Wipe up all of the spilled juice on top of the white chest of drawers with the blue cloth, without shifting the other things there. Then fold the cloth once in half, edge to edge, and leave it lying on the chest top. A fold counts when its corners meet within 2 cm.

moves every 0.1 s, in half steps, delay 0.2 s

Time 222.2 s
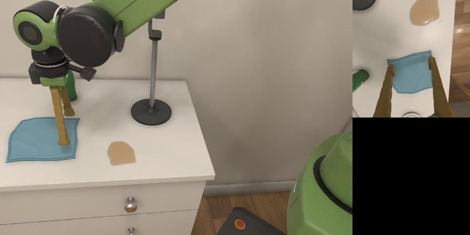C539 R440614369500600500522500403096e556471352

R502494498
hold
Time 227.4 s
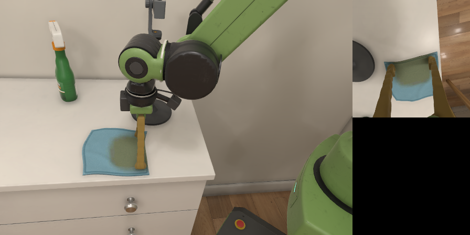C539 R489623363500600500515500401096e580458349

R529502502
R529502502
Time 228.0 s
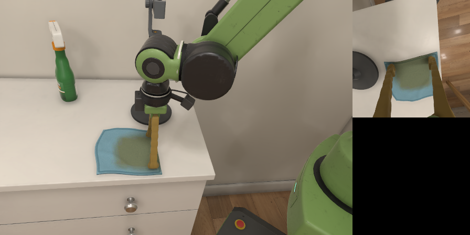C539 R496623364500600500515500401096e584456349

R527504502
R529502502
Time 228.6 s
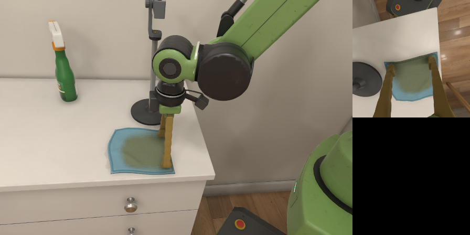C539 R504623365500600500515500401096e589454349

R529504502
R527502502
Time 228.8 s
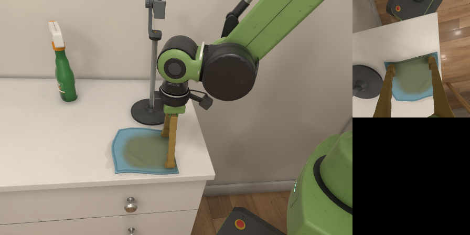C539 R507623366500600500515500401096e591454349

R527502504
R529502504
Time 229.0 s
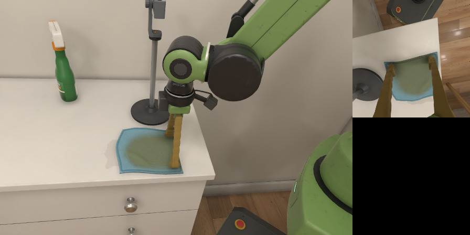C539 R509623366500600500515500401096e592453349

R529502502
R527502502
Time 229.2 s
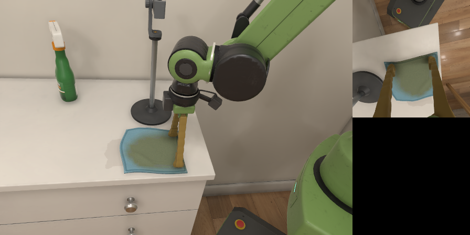C539 R512623366500600500515500401096e594453349

R527502502
R529502502
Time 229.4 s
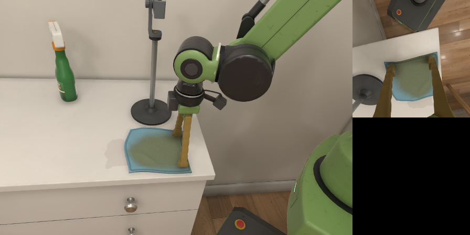C539 R515623367500600500515500401096e596452349

R529502502
R523502501
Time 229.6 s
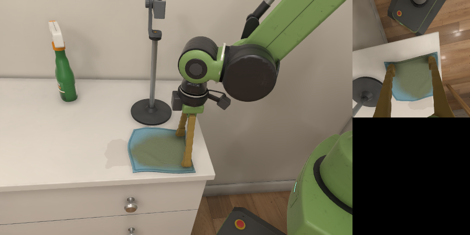C539 R517623367500600500515500401096e597452349

hold
hold
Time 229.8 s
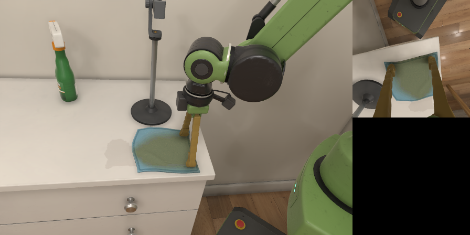C539 R520623367500600500515500401096e599452349

hold
R500486500
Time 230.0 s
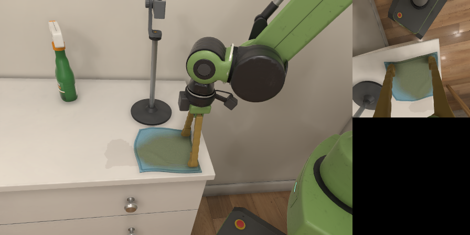C539 R521623368500600500515500401096e600451349

R494470499500506500490
R479458496500536500478
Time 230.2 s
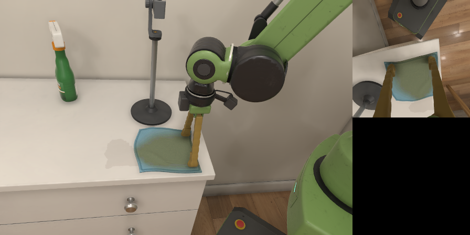C539 R521622368500600500515500401096e600452349

R462454494500570500460
R447464491500586500460
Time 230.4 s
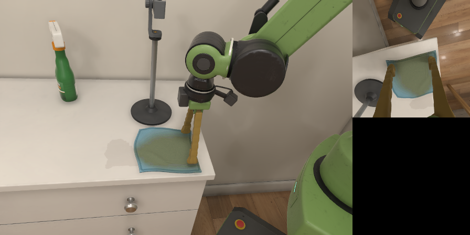C539 R520619368500600500511500401095e603451348

R439478490500588500460
R430490490500590500460
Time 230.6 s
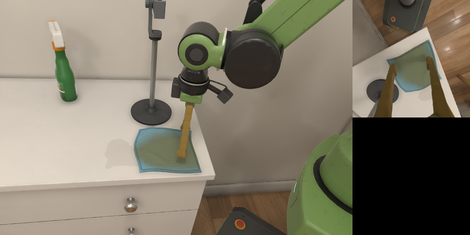C539 R515614367500600500481500402081e606450347

R432496490500590500463
R432500490500588502500
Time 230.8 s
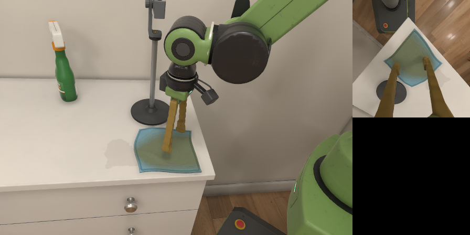C539 R508613366501600500451500413063e603451347

R433506492500590502500
R445516493498590502500
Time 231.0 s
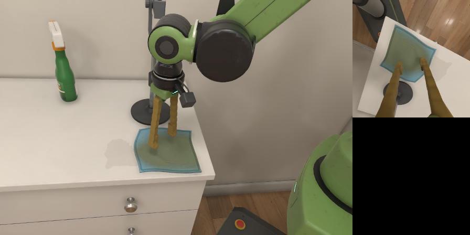C539 R500613365501600500426501433045e598452348

R456524493498584500500
R472526494500552500500
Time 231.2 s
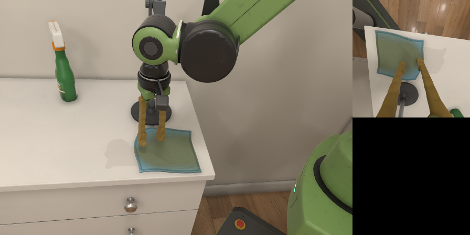C539 R493614364501600500408501460030e592453348

R487522495500520500500
R498512498
